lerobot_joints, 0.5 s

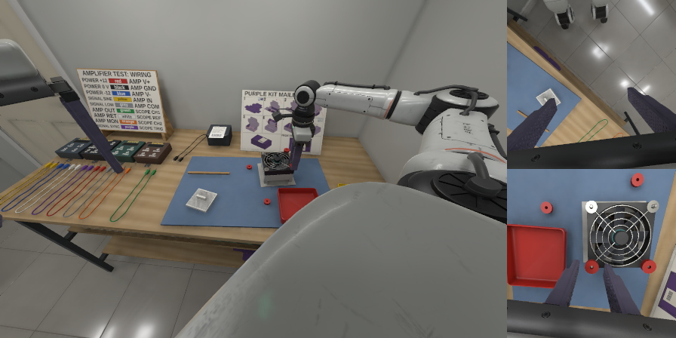R joints 80 92 -84 100 90 -86 148, 358 -531 119, 0 0 -100, 64 -77 0, 44. L joints 125 11 -98 77 124 -97 66, 441 15 363, 0 0 -100, 0 100 0, 128. Torso joints 395. Base. Head -47 43. Camera 127 -60 549, 50 -53 -68, -73 -69 0
{"right_j1.pos": 80.1, "right_j2.pos": 91.9, "right_j3.pos": -84.2, "right_j4.pos": 99.7, "right_j5.pos": 89.6, "right_j6.pos": -86.1, "right_j7.pos": 148.4, "right_grip.pos": 34, "left_j1.pos": 125.4, "left_j2.pos": 10.6, "left_j3.pos": -98.4, "left_j4.pos": 76.8, "left_j5.pos": 124.1, "left_j6.pos": -96.7, "left_j7.pos": 65.7, "left_grip.pos": 100, "t1.pos": 394.8, "forward.pos": 0.0, "left.pos": 0.0, "turn_left.pos": 0.0, "pan.pos": -46.5, "tilt.pos": 42.9}

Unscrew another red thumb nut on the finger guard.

{"right_j1.pos": 78.8, "right_j2.pos": 91.6, "right_j3.pos": -85.2, "right_j4.pos": 99.5, "right_j5.pos": 89.2, "right_j6.pos": -83.8, "right_j7.pos": 148.3, "right_grip.pos": 3, "left_j1.pos": 125.4, "left_j2.pos": 10.6, "left_j3.pos": -98.4, "left_j4.pos": 76.8, "left_j5.pos": 124.1, "left_j6.pos": -96.7, "left_j7.pos": 65.7, "left_grip.pos": 100, "t1.pos": 394.8, "forward.pos": 0.0, "left.pos": 0.0, "turn_left.pos": 0.0, "pan.pos": -46.5, "tilt.pos": 42.9}
